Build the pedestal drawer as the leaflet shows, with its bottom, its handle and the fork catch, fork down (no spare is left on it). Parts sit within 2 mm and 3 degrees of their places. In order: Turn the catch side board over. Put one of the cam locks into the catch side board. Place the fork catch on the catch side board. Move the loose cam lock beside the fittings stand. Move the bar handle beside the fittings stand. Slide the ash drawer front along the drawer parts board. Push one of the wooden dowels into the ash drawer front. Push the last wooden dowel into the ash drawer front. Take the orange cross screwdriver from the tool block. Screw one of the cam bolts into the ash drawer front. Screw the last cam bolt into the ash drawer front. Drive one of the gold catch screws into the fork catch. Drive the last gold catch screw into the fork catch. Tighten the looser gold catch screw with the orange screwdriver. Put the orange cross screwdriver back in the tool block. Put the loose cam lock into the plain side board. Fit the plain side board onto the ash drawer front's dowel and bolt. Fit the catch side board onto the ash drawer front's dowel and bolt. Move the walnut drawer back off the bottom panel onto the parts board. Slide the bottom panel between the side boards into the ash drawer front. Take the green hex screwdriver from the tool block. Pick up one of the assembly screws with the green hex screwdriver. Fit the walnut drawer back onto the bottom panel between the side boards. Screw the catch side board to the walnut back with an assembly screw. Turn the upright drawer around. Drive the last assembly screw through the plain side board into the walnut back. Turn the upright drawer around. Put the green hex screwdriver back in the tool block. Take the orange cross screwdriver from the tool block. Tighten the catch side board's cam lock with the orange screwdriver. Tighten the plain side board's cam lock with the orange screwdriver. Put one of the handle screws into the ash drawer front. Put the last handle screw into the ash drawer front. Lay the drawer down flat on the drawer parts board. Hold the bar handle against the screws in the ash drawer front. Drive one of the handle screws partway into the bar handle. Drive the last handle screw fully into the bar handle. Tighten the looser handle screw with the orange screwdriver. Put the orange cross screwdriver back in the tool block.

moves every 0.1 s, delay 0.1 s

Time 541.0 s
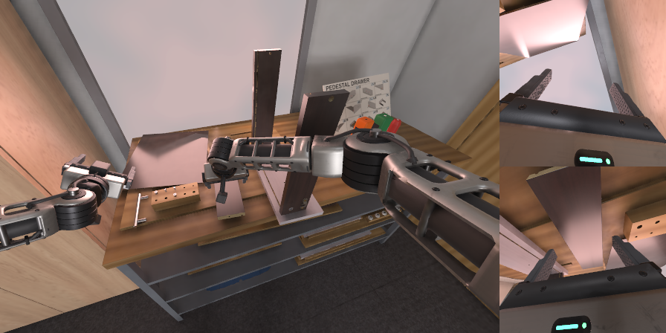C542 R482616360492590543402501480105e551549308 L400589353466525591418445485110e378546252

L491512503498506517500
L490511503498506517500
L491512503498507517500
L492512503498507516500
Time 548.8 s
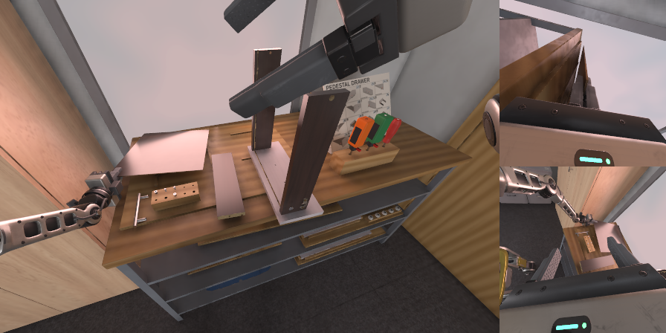C542 R497511296422557526492450586088e590527302 L383617377487514598498401514003e395560270

Le499512490
Le499512490
Le500511491
Le501511491
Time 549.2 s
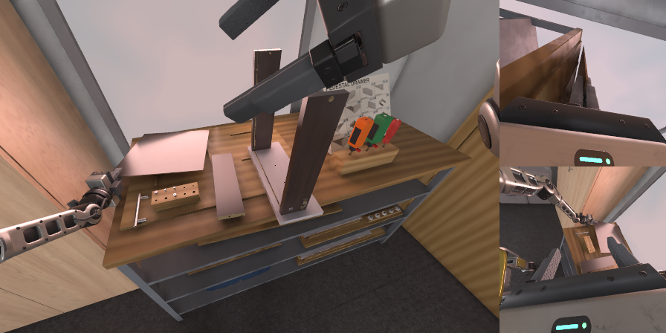C542 R497512296422557525491450586088e590528302 L383617377487514598498401514003e395565267

Le501512492
Le502512492
Le503512492
Le504512493
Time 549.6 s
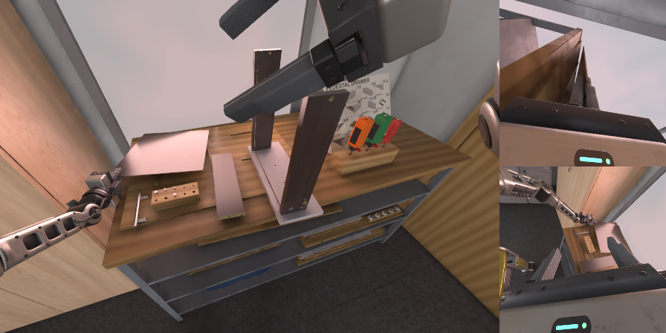C542 R497512296422557526491450586088e590528302 L383617377488514598498401514003e395569263

Le505511494
Le505511494
Le506511495
Le506511495
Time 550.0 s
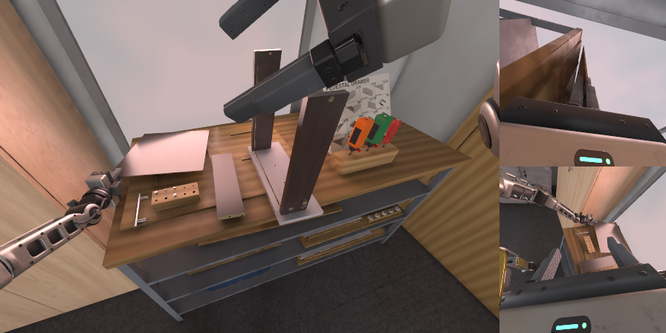C542 R497512296422557525491450586088e590528302 L383617377488514598498401514003e398576260

Le506510496
Le507510496
Le507509497
Le507508498
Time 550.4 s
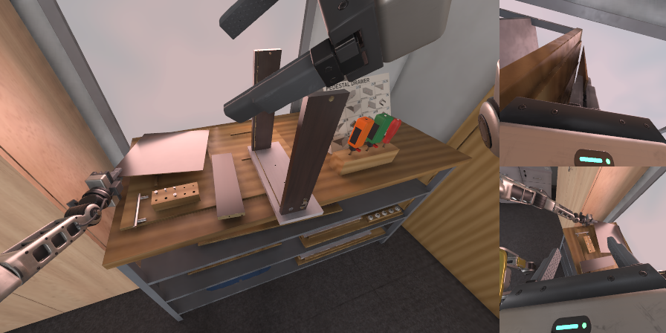C542 R497512296422557526491450586088e590528302 L383617377488514598498401514003e400579258

Le507507498
Le506506498
Le506506499
L503496501
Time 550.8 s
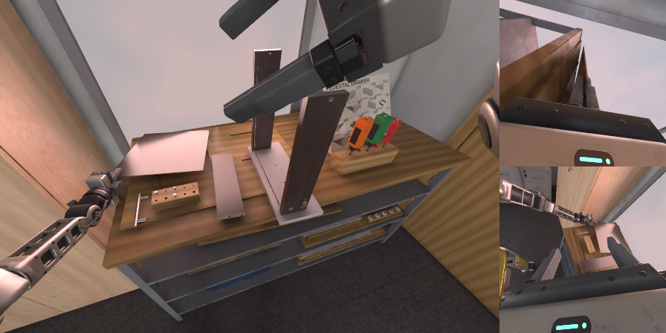C542 R497512296422557526491450586088e590528302 L383617377488514598498401514003e402582257

L508490502
L515479505
L521467506
L521461498503501498500
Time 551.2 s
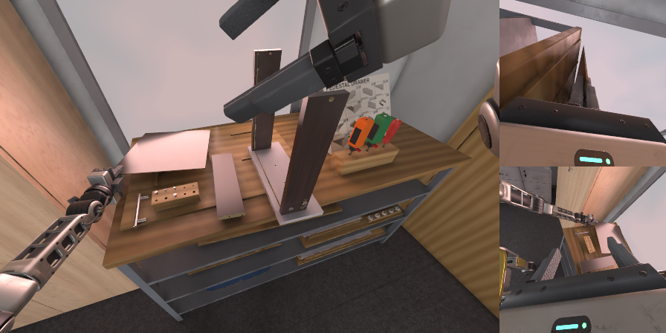C542 R497512296422557525491450586088e590528302 L387614378487517598499401517003e406586256

L516463486504502496500e509516480
L513474471503503495500e496511468
L511484459502504493500e489508456
L511492451501506491500e480501449
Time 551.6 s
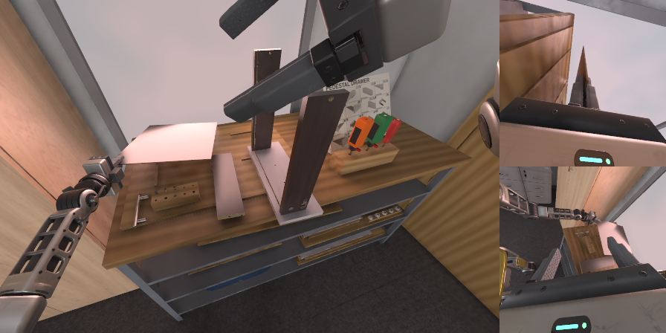C542 R497512296422557525491450586088e590528302 L394600372491518598497402517003e410593247

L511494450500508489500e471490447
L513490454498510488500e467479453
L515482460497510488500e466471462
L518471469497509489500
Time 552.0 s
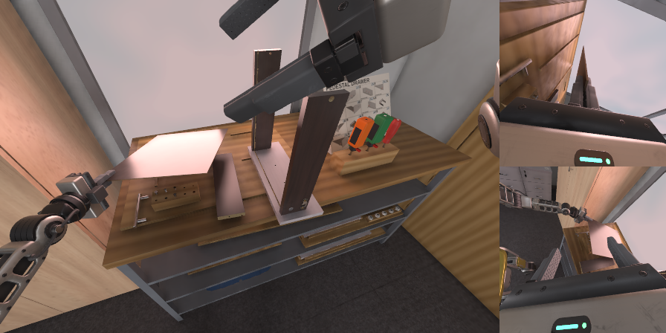C542 R497512296422557525491450586088e590528302 L400598351507522597486404522003e398588225

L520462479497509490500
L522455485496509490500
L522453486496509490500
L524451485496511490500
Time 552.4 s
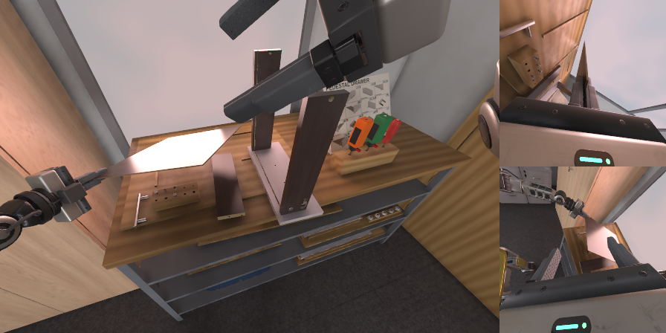C542 R497512296422557525491450586088e590528302 L408583340524529593479408534003e386575217

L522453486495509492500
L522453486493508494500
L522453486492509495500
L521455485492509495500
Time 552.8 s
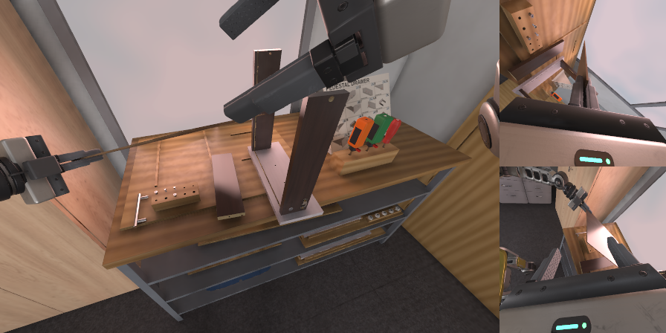C542 R497512296422557526491450586088e590528302 L418563333541535584476415547003e377560219

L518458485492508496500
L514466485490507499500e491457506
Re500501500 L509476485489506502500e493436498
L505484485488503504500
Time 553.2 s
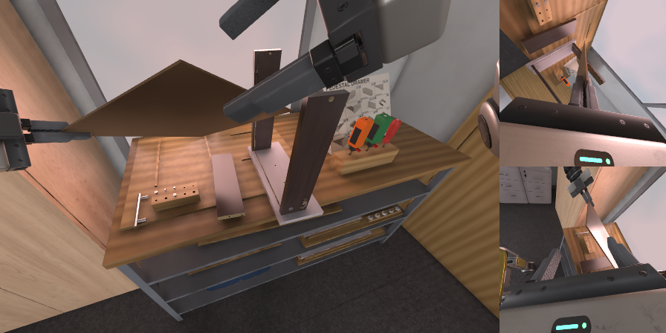C542 R497512296422557526491450586088e590528302 L427545325553549569484426565003e372533222

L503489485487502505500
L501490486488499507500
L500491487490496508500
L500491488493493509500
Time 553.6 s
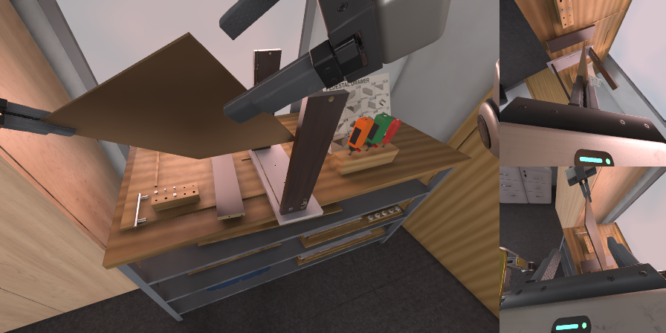C542 R497512296422557526491450586088e590528302 L428540319548566557493438578003e374514221

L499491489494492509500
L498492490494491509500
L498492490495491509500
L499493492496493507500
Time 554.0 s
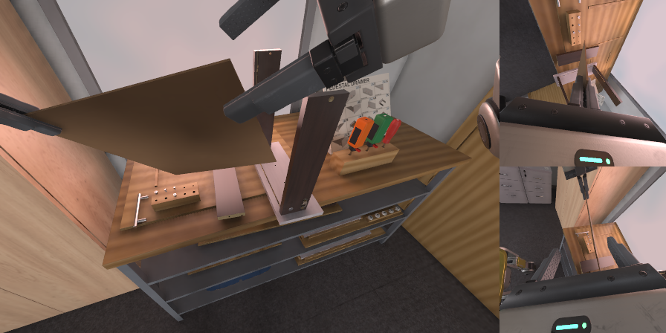C542 R497512296422557526491450586088e590528302 L427537314528580553493446584003e380497220

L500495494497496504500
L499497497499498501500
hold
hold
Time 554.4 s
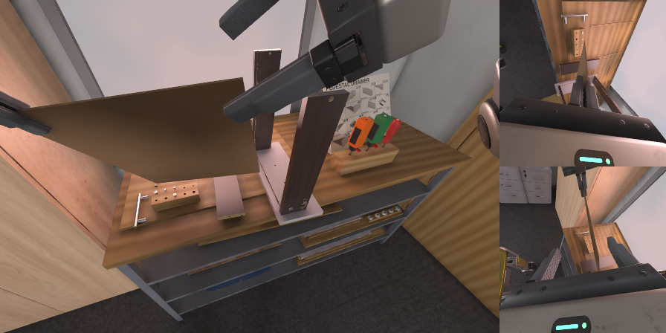C542 R497512296422557526491450586088e590528302 L426535311515585550492450586003e385489219

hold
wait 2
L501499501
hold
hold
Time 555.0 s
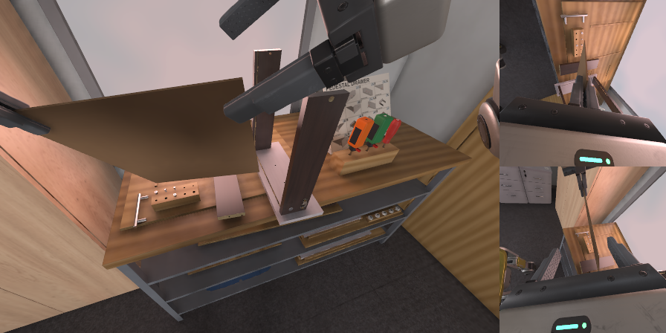C542 R497512296422557526491450586088e590528302 L426535311516585550492450586003e385489219

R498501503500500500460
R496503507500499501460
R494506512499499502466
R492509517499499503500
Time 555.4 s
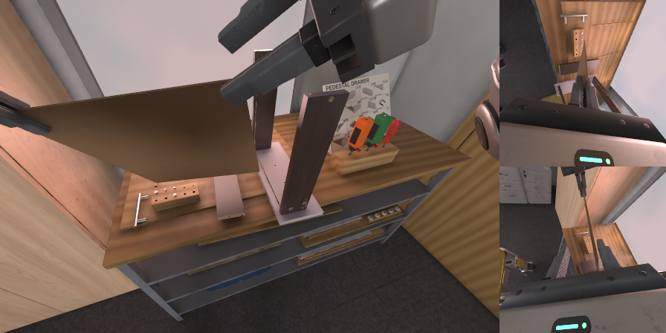C542 R496512298422557525491450586048e590529302 L426535311516585550492450586003e385489219

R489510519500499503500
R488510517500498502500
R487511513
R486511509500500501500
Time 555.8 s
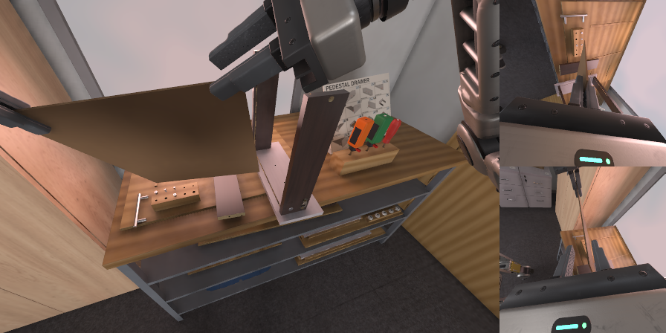C542 R491517306419554523491450586033e588535303 L426535311516585550492450586003e385489219

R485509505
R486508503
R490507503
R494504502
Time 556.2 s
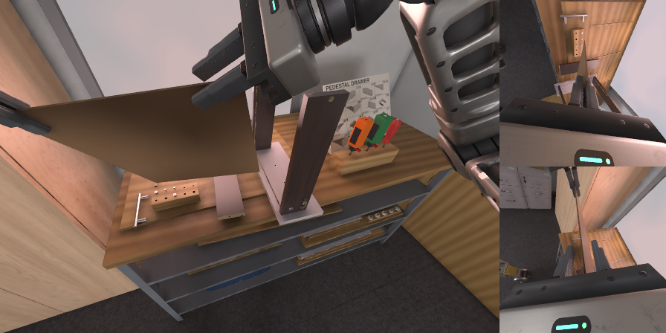C542 R485521309419553523491450586033e584538304 L426535311516585550492450586003e385489219

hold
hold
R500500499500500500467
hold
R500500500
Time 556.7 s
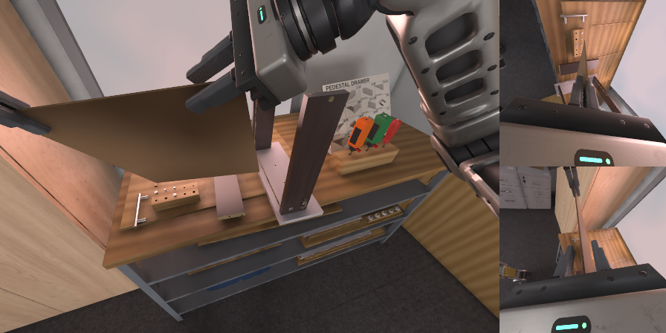C542 R483522309419553523492450586033e583539305 L426535311516585550492450586003e385489219

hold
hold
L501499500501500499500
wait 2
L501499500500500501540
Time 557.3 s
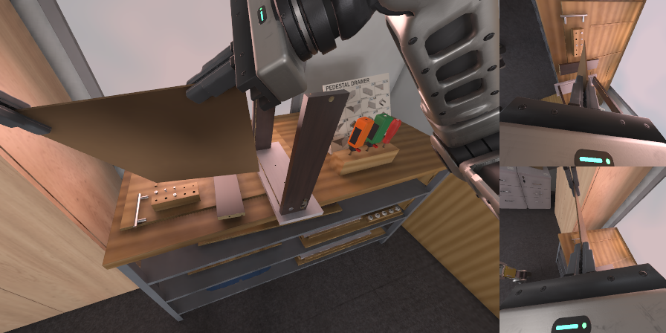C542 R484522309419553523492450586002e583539305 L427535311516585550491450586003e385489219

L500499500500500501540
L500501500500500500540
hold
hold
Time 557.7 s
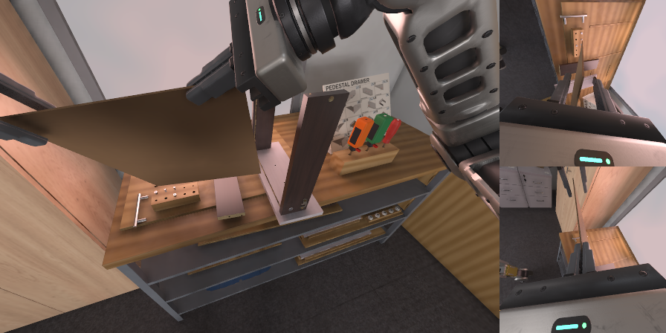C542 R483522309419555522491451587003e583538305 L427535311515585550492450586055e386488219

hold
L500497498
L499493495
L497485491
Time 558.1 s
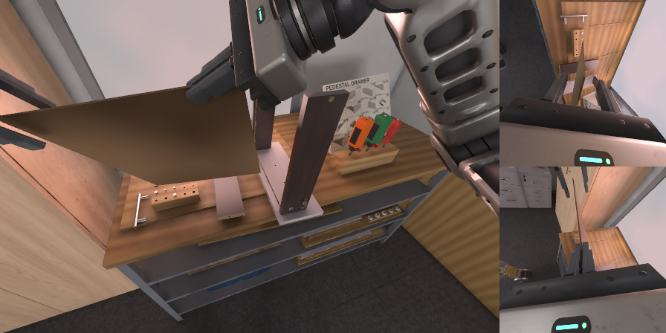C542 R483522309419554522491451587003e583538305 L427534311515585550492450586055e386488219

L496477486
L495471483
L495470482
L496475484
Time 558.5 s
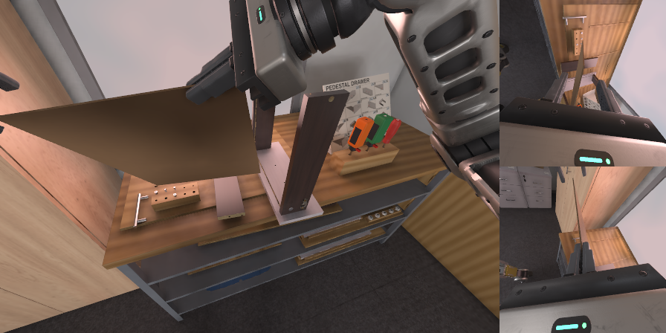C542 R483522309419554522491451587003e583538305 L425524305515585551492450586055e385490214

L497483489
L498490494
hold
hold
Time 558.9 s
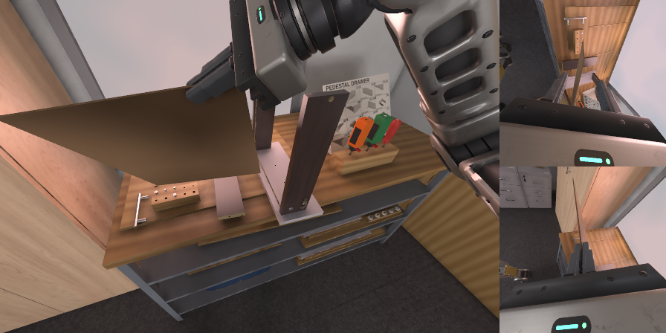C542 R483522309419554522491451587003e583538305 L423517300516585550492450586055e385491210

hold
hold
hold
L499500500
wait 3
